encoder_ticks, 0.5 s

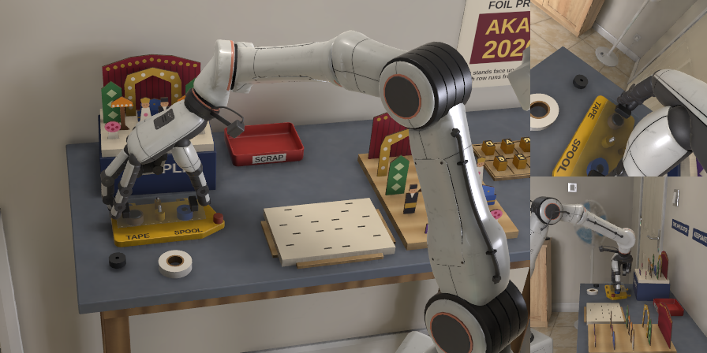R joints 15 19 95 24 61 -98, 667 -32 52, 0 0 -100, 71 70 0, 136, tips 21 -15 175, 34 148 177, 9 149 178, -14 57 94, -30 55 84. Torso joints 337. Camera -136 987 1025, 41 -71 -58, -85 -52 4
2218,2268,3131,2326,2745,934,136,21,-15,175,34,148,177,9,149,178,-14,57,94,-30,55,84,337

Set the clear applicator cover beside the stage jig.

2218,2267,3131,2326,2745,934,121,21,-8,176,34,147,177,9,140,178,-14,57,94,-30,55,84,337
